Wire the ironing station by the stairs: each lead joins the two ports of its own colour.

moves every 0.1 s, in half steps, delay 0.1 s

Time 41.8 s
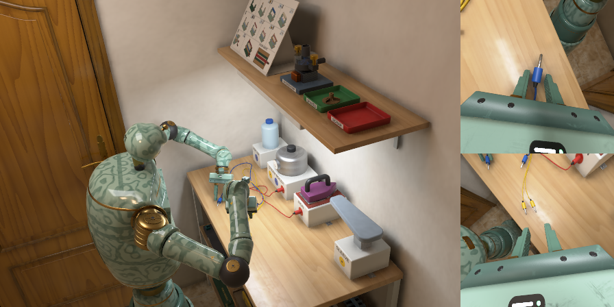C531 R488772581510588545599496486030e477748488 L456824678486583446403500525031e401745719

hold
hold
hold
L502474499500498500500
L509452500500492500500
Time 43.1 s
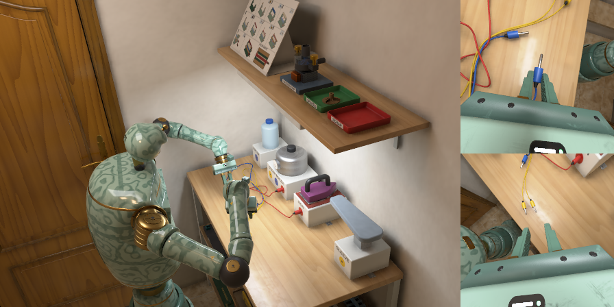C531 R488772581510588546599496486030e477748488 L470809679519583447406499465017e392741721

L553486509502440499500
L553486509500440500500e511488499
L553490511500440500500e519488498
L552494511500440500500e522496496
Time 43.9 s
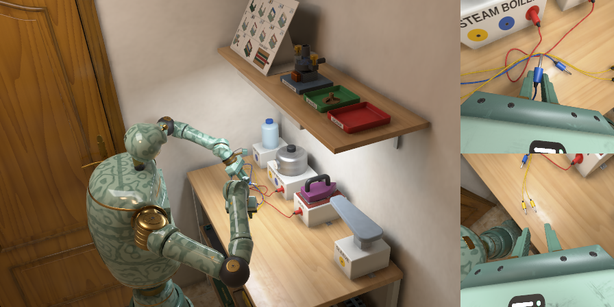C531 R488772581510588545599496486030e477748488 L492805683552583480465499407017e399739720

L547512516501440502500
L544516515501440502500
L540518515502440499500
L535522515502444499500
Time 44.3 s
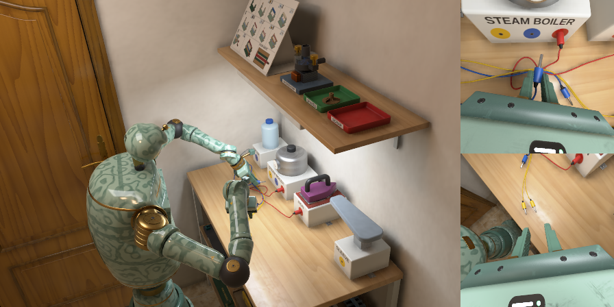C531 R488772581510589545599496486030e477748488 L503808687555583506511500401017e410742716

L530528513500464500500
L525532511501486502500
L514520507
hold
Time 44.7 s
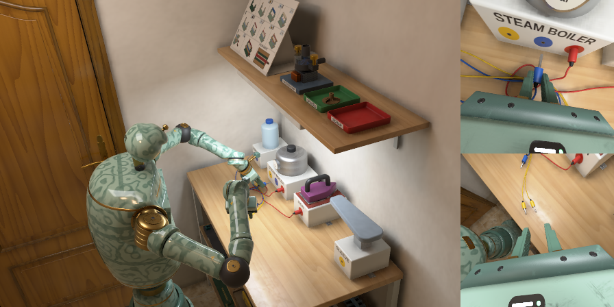C531 R488772581510588545599496486030e477748488 L510814689552583518532500405017e419746711

L499500498
hold
L503500501500498500500
L514500507
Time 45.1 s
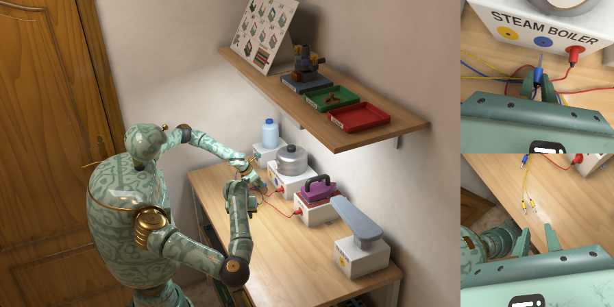C531 R488772581510588546599496486030e477748488 L510814689552583518532500405017e420746711

L525500511499498503500
L527500510
L521500508e517494490
L519500507
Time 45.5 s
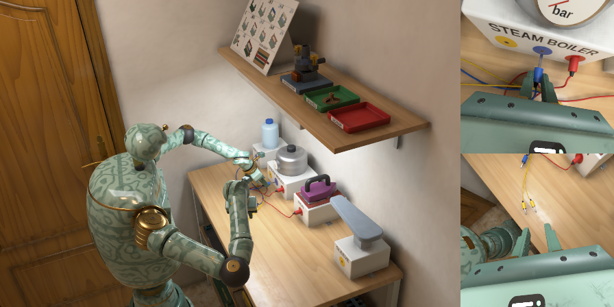C531 R488772581510588545599496486030e477748488 L515814691551584518533500406017e423747709

L519498507
L524498509
L527500510
L527498510
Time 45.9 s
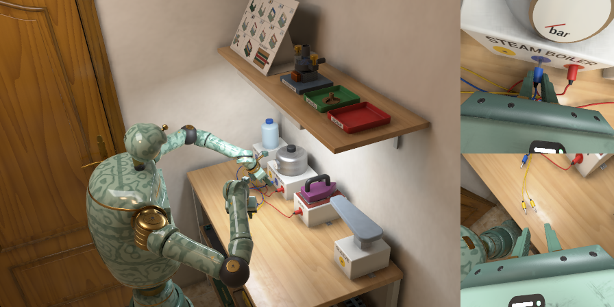C531 R488772581510588545599496486030e477748488 L519814692551584518533500406017e426746707

L527498510
L532500512
L535498515
L527498512
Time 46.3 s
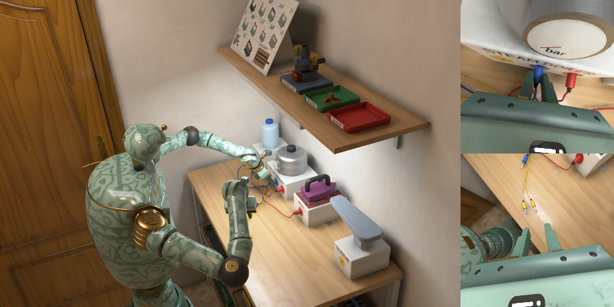C531 R487772581510588546599496486030e477748488 L523815694550585518533500406017e429747704

L519498509
L511498506
L503498503
L498498501
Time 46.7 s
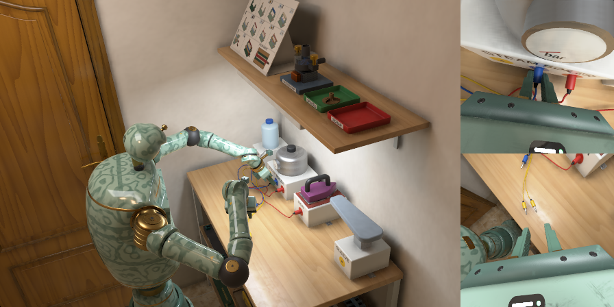C531 R487772581510588546599496486030e477748488 L523815694549585518534500406017e430747704

L497498499
L497496499
hold
hold
L497496499501500497514
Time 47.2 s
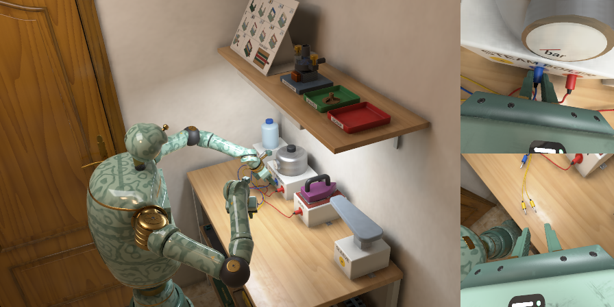C531 R488773581510588545599496486030e477748488 L523815694550584518533500406017e429747705

hold
hold
hold
L492490497
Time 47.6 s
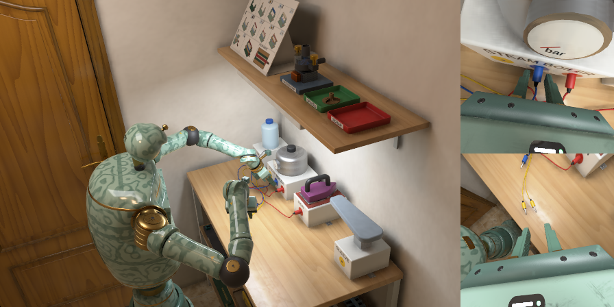C531 R488772581510588546599496486030e477748488 L522814694551584518534500406031e428747705

L476470491
L465460487500510500500
L466466483499526503500
L471480480499542503500
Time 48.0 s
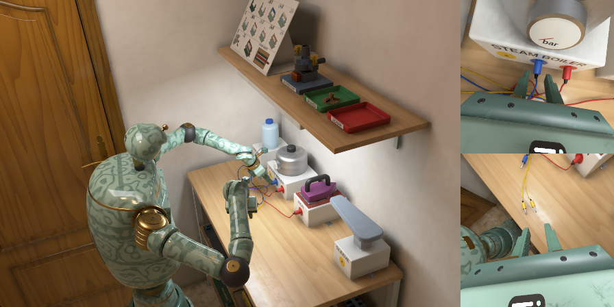C531 R488772581510588546599496486030e477748488 L517809692552584516529500404031e425744708

L478486477499554503500
L479490474499560503500
L481490473499562503500
L481494473500562504500
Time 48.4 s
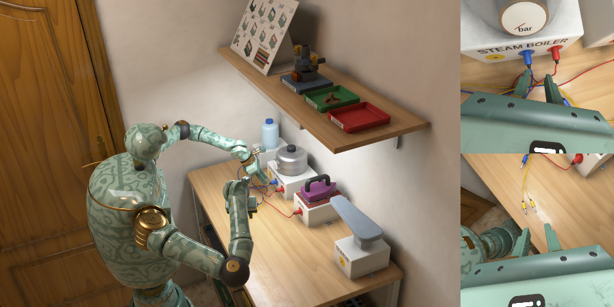C531 R488772581510588546599496486030e477748488 L513806687553585498496501400031e418742712

L483494473500562504500
L482496471499560503500
L482496471501560502500
L482498471503562501500
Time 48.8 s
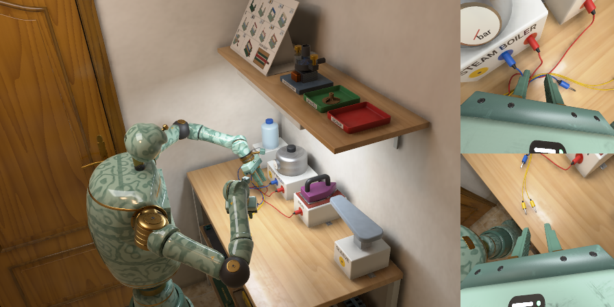C531 R488772581510588546599496486030e477748488 L509805681543586474449500414031e417742713

L484500470503562503500
L485502472503562503500
L485502472503562501500
L483502473503562501500
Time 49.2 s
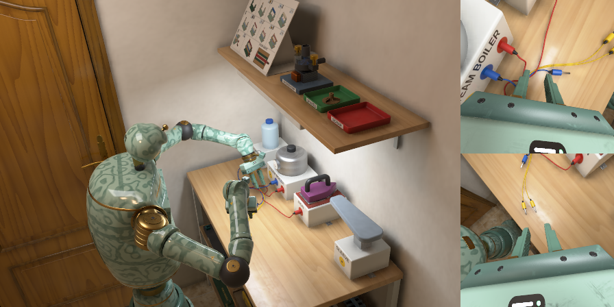C531 R488772581510588545599496486030e477748488 L506805675527588460417500444031e421742711

L484504474503562501500
L486506475503562501500
L486508475503562501500
L485508476504562500500
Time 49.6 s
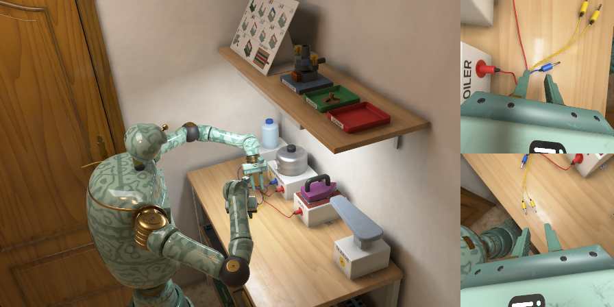C531 R488772581510588545599496486030e477748488 L503806670509588454402500480031e428742706

L484508479504562500500
L484510481504562498500
L485512483504562498500
L485514483504560498500
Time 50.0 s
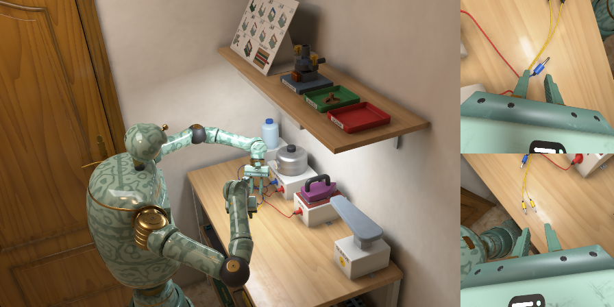C531 R488772581510588545599496486030e477748488 L500809665487590458405500530031e436742699

L486512484504560498500
L488510488502552499500
L490508492502538499500
L494506496502522499500
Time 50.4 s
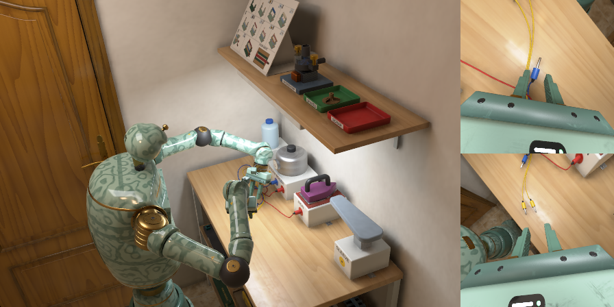C531 R488772581510588545599496486030e477748488 L497811662473591468424500565031e443741691

L496502500
L498500501500502500500
hold
hold
